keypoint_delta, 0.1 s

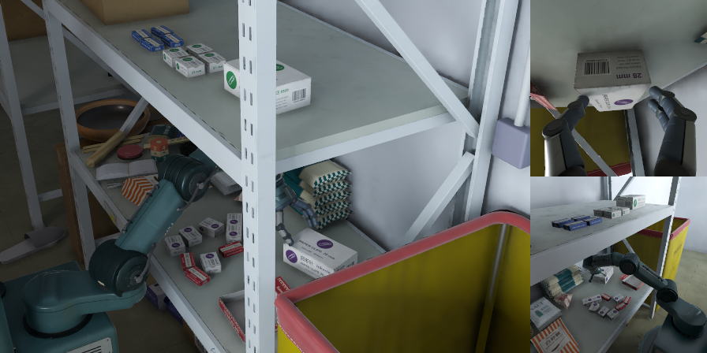R 86 979 1430, 52 78 -36, 63 -7 77, 77, tips 0 -46 123, 10 45 123, -10 45 123. Camera 1050, 0 50 87, 100 0 0

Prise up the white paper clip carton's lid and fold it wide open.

R500502500497500496503499503t500500500i500500500m500500500
